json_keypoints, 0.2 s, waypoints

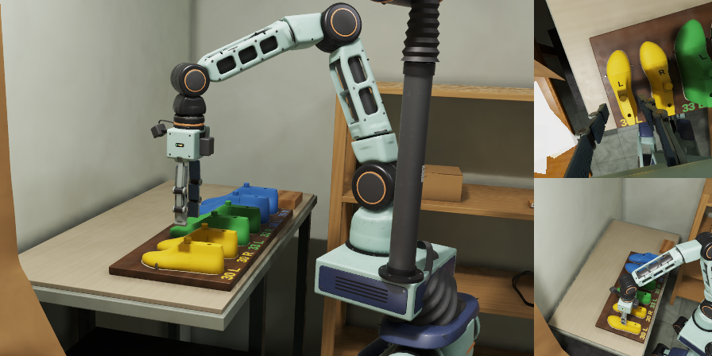R 343 300 159, 2 0 -100, 34 -94 0, 59. Base. Camera -472 1195 507, 55 -81 -22, -82 -57 3
{"arm": {"points": [340.8, 300.0, 279.1, 329.2, 337.2, 158.9, 356.4, 263.2, 159.3]}, "base": [0.0, 0.0, 0.000]}

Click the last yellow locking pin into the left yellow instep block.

{"arm": {"points": [340.1, 299.4, 328.1, 321.6, 355.3, 207.8, 362.5, 243.8, 208.4]}, "base": [0.0, -0.1, 0.000]}
